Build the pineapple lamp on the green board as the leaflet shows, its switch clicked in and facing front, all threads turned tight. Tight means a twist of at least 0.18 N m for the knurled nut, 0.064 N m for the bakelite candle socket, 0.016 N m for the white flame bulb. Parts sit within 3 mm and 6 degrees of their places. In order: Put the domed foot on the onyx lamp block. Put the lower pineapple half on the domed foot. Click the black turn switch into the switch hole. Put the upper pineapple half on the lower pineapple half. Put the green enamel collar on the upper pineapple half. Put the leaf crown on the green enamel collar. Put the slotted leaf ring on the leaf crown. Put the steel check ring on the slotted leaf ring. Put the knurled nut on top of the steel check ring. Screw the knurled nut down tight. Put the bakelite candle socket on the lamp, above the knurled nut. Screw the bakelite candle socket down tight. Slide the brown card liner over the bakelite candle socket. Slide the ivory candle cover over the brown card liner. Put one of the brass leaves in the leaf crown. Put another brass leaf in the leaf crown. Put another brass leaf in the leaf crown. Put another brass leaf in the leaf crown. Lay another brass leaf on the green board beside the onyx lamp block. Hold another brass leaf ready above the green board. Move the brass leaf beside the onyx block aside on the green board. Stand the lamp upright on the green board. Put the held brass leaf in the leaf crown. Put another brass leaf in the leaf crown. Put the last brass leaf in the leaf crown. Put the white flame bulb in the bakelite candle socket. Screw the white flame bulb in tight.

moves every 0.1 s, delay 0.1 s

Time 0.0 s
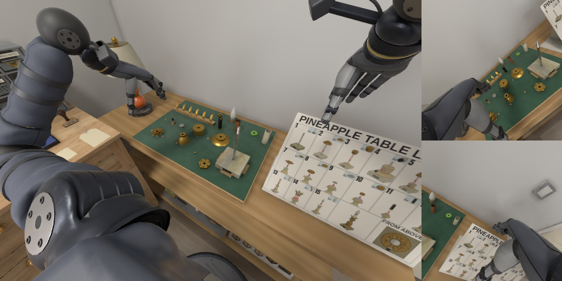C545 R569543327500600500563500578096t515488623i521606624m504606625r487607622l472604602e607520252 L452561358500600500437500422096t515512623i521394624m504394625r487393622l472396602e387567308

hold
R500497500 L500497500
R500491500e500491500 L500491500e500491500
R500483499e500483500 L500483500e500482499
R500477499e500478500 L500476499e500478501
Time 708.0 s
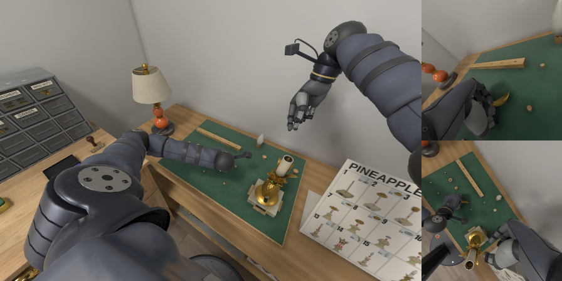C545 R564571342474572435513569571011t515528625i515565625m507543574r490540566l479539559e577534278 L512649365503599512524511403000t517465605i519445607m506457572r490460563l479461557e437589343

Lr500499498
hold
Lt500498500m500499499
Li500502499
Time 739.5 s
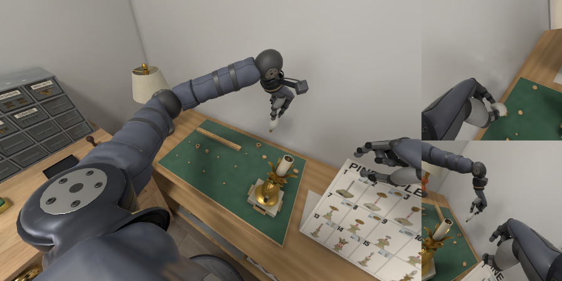C545 R591569306496587549493451587016t515525625i515569625m506543574r490540566l479539559e630549190 L563579368500600500415500448005t515468624i515439626m507455564r490459558l478459552e467560356

L495464460e505478501
L494466458
L494468456
L494471455
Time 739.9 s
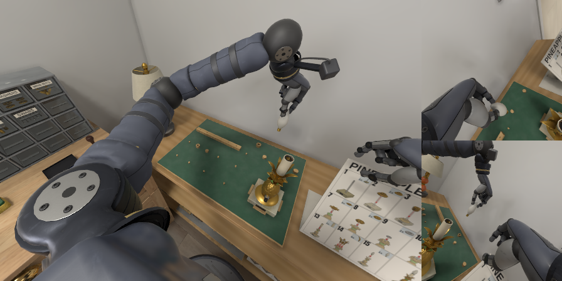C545 R591568306496587549493451587016t515525625i515569625m506543574r490540566l479539559e630549190 L561563351500600500415500448005t515468624i515439626m507455564r490459558l478459552e469550356

L493476455
L494483456
L494493459e511486497
L495505467e504487498
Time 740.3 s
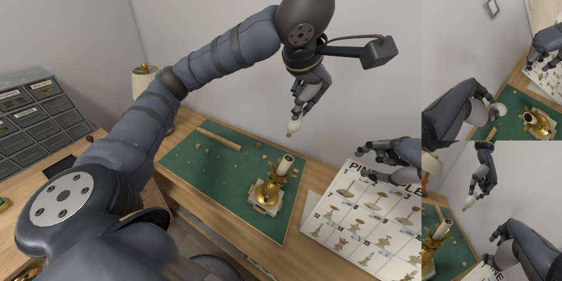C545 R591568306496587549493451587016t515525625i515569625m506543574r490540566l479539559e630549190 L558552331500600500415500448005t515468624i515439626m507455564r490459558l478459552e476543354

L497516477e498493500
L498519488e498503501
L499514496
L500509499
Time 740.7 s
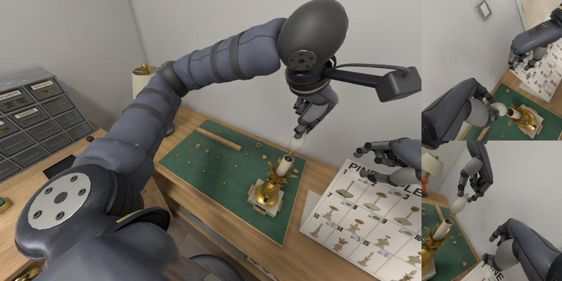C545 R591569306496587549493451587016t515525625i515569625m506543574r490540566l479539559e630550190 L557557321500600500415500448005t515468624i515439626m507455564r490459558l478459552e476541354

hold
hold
hold
hold
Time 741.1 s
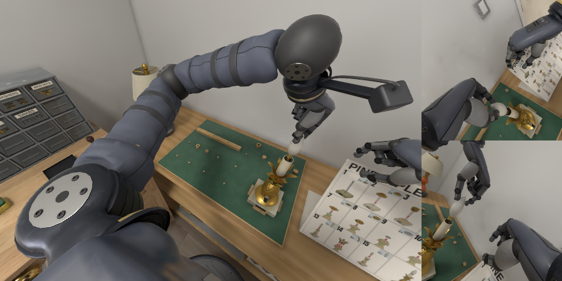C545 R591569306496587549493451587016t515525625i515569625m506543574r490540566l479539559e630550190 L557560320500600500415500448005t515468624i515439626m507455564r490459558l478459552e476542354

hold
hold
L500500500
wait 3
L501501500
L501503500501500499500
L501505499
L500506500
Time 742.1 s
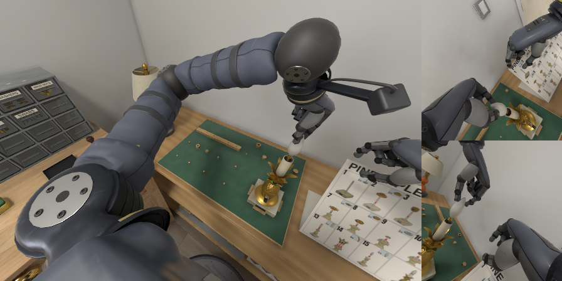C545 R591569306496587549493451587016t515525625i515569625m506543574r490540566l479539559e630550190 L557561320500600500415501448005t515468624i515439626m507455564r490459558l478459552e476543354

L500506500
L500505500
L500505500
L500506500
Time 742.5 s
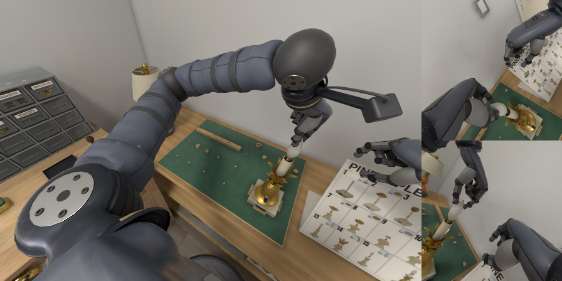C545 R591569306496587549493451587016t515525625i515569625m506543574r490540566l479539559e630550190 L557564320501600501415501448005t515468624i515439626m507455564r490459558l478459552e476544354

hold
L500499500
hold
L500500500
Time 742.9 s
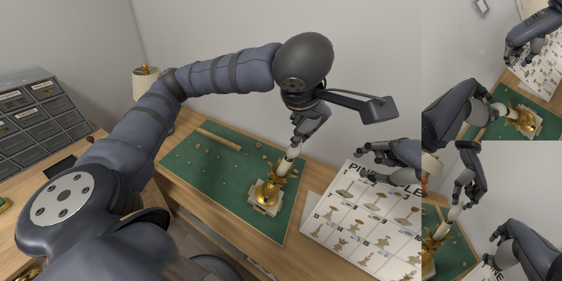C545 R591569306496587549493451587016t515525625i515569625m506543574r490540566l479539559e630550190 L557564321501600501415501448005t515468624i515439626m507455564r490459558l478459552e476545355

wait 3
Lt501494498i501506498m500500501r500500501l500500501
Lt500502500i500498500m500500502r500500502
Lt500505500i500495500m500500503l500501502
Lr500501502
Lt501503500i499497500m500500502r500501502l501500502
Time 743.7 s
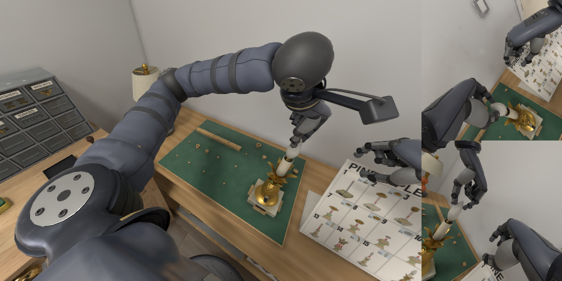C545 R591569306496587549493451587016t515525625i515569625m506543574r490540566l479539559e630550190 L557564321501600501415501448010t515471624i515436626m507456567r490459560l478460554e476545355

Lm500500502r500500502l501500502
Lr500500502
Lt501497500i500503500m500500502
Lt501492499i501508499r500500501l500500501
Lt501488498i502512498r500500501
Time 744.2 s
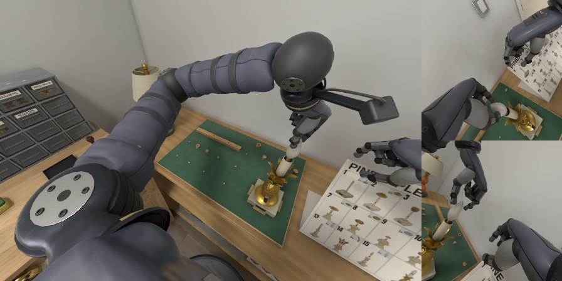C545 R591569306496587549493451587016t515525625i515569625m506543574r490540566l479539559e630550190 L557564321501600501415501448010t516471624i515435626m507456569r490460562l479460556e476545355

Lt498490498i502511498
Lm500500501r500500501
Lt497491498
Li503509497
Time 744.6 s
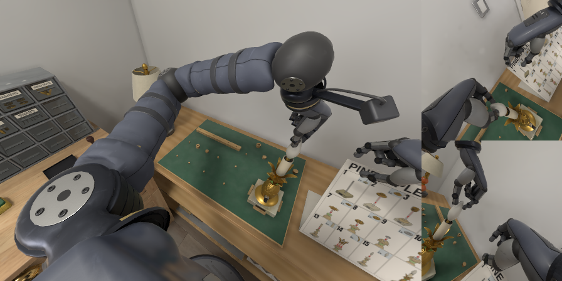C545 R591569306496587549493451587016t515525625i515569625m506543574r490540566l479539559e630550190 L557564320501600501415501448005t514468624i516439626m507456570r490460563l478460557e476545355

Lt497490498i504509497
Lt497489498i504510497
Lt497488498i503510497l501500501
Li502511497
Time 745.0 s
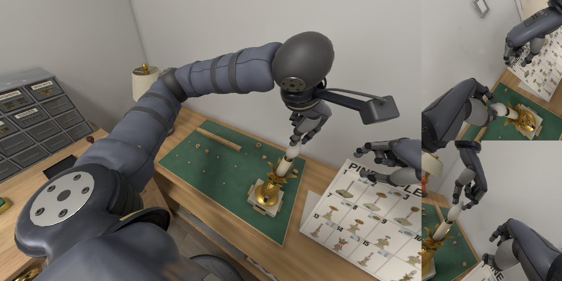C545 R591569306496587549493451587016t515525625i515569625m506543574r490540566l479539559e630550190 L557564320501600501415501448003t509466624i521441626m507456571r490459564l478460557e476545355

Lt500488498i501510497
Lt497497500i503502500
Lt496500500i504499500
Lt496502500i505497500
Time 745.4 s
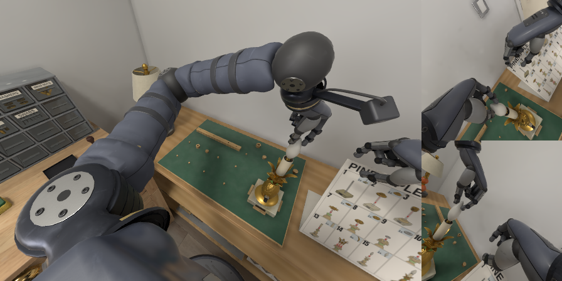C545 R591569306496587549493451587016t515525625i515569625m506543574r490540566l479539559e630550190 L557564320501600501415501448000t503463624i526444625m507456571r490459564l479460558e476545355

Lt499503500i502496500
Lt504506500i496494500
L500500499t511507500i490493500
Lt513506500i487495500
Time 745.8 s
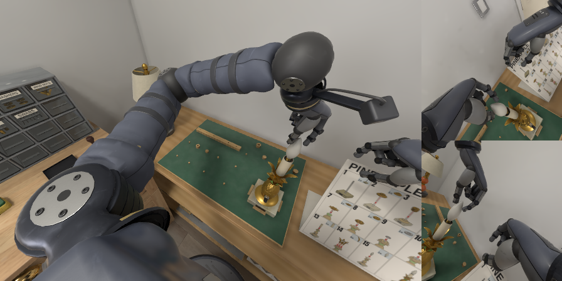C545 R591569306496587549493451587016t515525625i515569625m506543574r490540566l479539559e630550190 L557564321501600501415501448005t504468624i526438625m507456571r490459564l479460558e476545354

Lt510502499i491499500r500500501
Lt505496499i496505500
Lt502491499i500510499
Lt501489498i502511498
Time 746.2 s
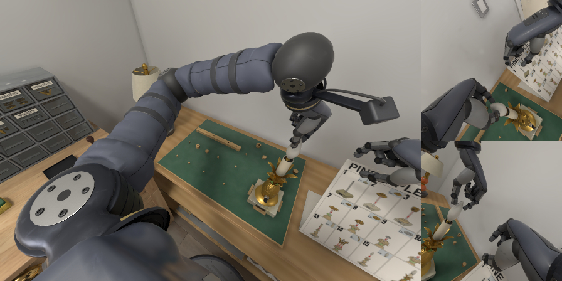C545 R591569306496587549493451587016t515525625i515569625m506543574r490540566l479539559e630550190 L557564320501600501415501448007t516469624i515437626m507456571r490459565l479460558e476545354

Lt499491499
Lt498491498i502509497
Lt497491498i502509497
Lt497491497i503510497
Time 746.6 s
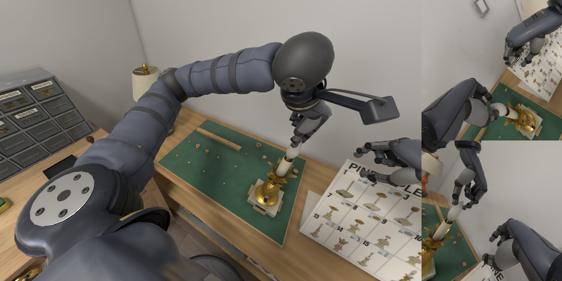C545 R591569306496587549493451587016t515525625i515569625m506543574r490540566l479539559e630550190 L557564320501600501415501448005t514467624i516439626m507456571r490459565l479460558e476545355

Lt497490498i504510498
Lt497489498i504510497
Lt498488498i503510497
Lt500488498i502510497
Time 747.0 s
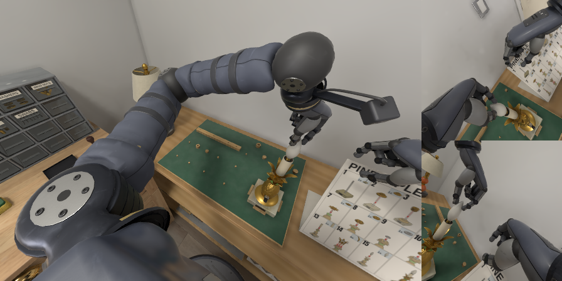C545 R591569306496587549493451587016t515525625i515569625m506543574r490540566l479539559e630550190 L557564320501600501415501448002t508466624i522441626m507456571r490459565l479460558e476545355

Li501510497
Lt497499500i503500500
Lt496502500i505497500
Lt497503500i504496500
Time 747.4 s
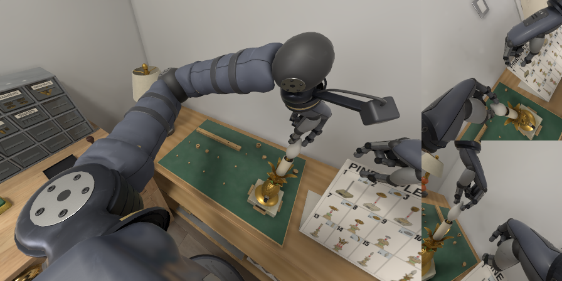C545 R591569306496587549493451587016t515525625i515569625m506543574r490540566l479539559e630550190 L557564320501600501415501448000t503463624i526444625m507456571r490459565l479460558e476545355

Lt502505500i499494500
Lt508507500i492493500
Lt513507500i487494500
Lt512504500i489497500
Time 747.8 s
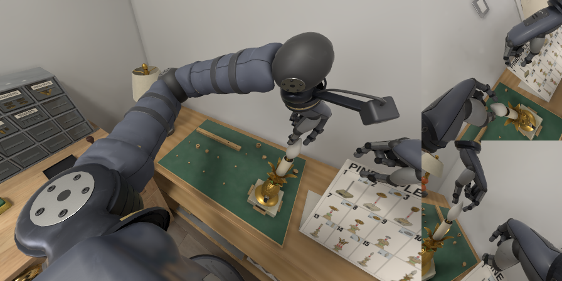C545 R591569306496587549493451587016t515525625i515569625m506543574r490540566l479539559e630550190 L557564320501600501415501448008t507469624i523436625m507456571r490459565l479460558e476545355

Lt507498500i494502500
Lt503492499i499508499
Lt501489498i501511498
Lt498491498i501510498
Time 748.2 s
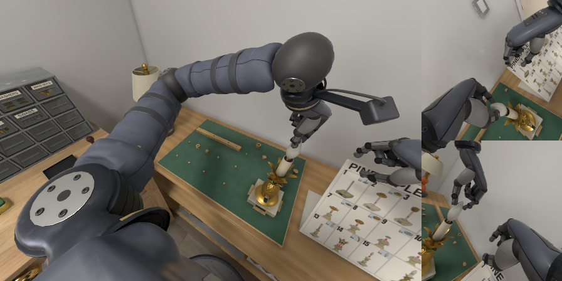C545 R591569306496587549493451587016t515525625i515569625m506543574r490540566l479539559e630550190 L557564320501600501415501448006t516468624i515438625m507456571r490459565l479460558e476545354

hold
Lt497492498i502509498
Lt497491498i503509498
Lt497490498i505509498
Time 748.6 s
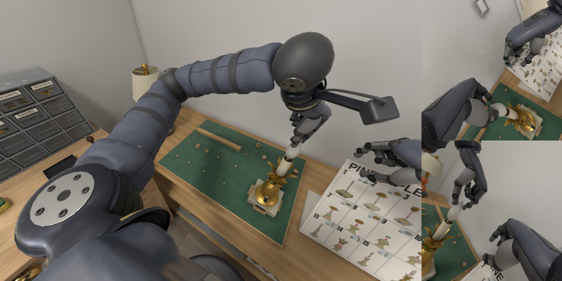C545 R591569306496587549493451587016t515525625i515569625m506543574r490540566l479539559e630550190 L557564320501600501415501448005t513468624i516440626m507456571r490459565l479460558e476545355

Lt497489498
Lt498488498i504510497
Lt499488498i502510497
L500501501i501510497
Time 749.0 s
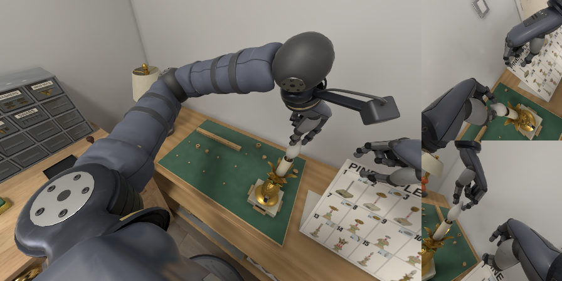C545 R591569306496587549493451587016t515525625i515569625m506543574r490540566l479539559e630550190 L557564320501600501415501448001t507465624i523442626m507456571r490459565l479460558e476545355

Lt497498500i502501500
Lt496501500i504498500
Lt496502500i505496500
Lt499504500i501495500
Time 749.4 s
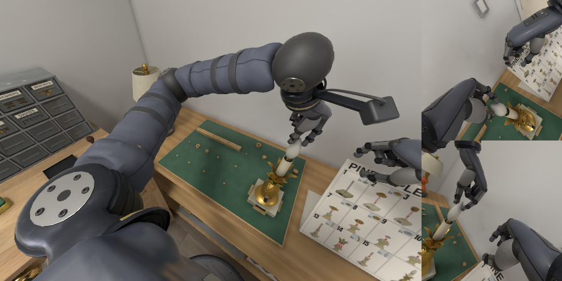C545 R591569306496587549493451587016t515525625i515569625m506543574r490540566l479539559e630550190 L557564320501600501415501448000t502464624i527443625m507456571r490459565l479460558e476545355

Lt506507500i495493500
Lt512507500i489493500
Lt513505500i488495501
Lt509501499i492500500
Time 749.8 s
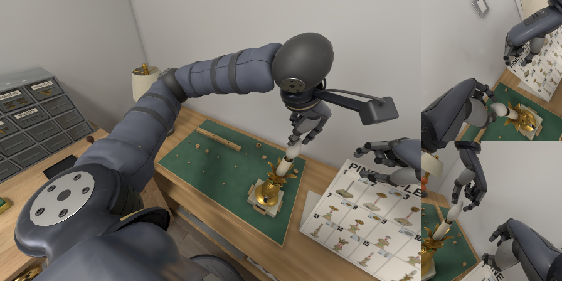C545 R591569306496587549493451587016t515525625i515569625m506543574r490540566l479539559e630550190 L557564321501600501415501448010t510470624i520435625m507456571r490459565l479460558e476545355

Lt504495499i497506499
Lt502490498i501511498
Lt501489498i502511498
Lt498491498
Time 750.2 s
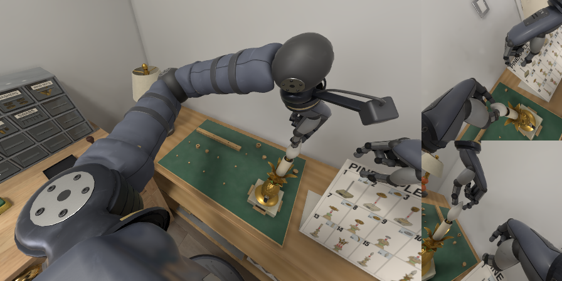C545 R591569306496587549493451587016t515525625i515569625m506543574r490540566l479539559e630550190 L557564320501600501415501448005t516468624i516439625m507456571r490459565l479460558e476545355

hold
Lt497491498i503509497
Lt497491498
Lt497490498i504510497
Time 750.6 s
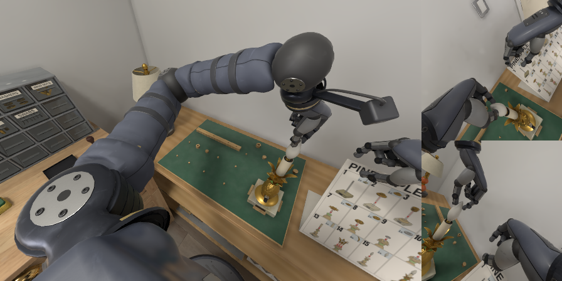C545 R591569306496587549493451587016t515525625i515569625m506543574r490540566l479539559e630550190 L557564320501600501415501448004t513467624i518440625m507456571r490459565l479460558e476545355

Lt498489499i504510498
Lt498488499i503510498
Li501510498
Li500509497
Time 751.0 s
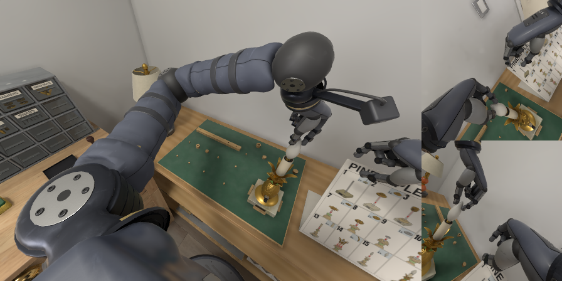C545 R591569306496587549493451587016t515525625i515569625m506543574r490540566l479539559e630550190 L557564320501600501415501448000t506464625i524443626m507456571r490459565l479460558e476545355

Lt497500500i504499500
Lt495503500i505497500
Lt497504500i503495500
L500501500t503506500i498493500
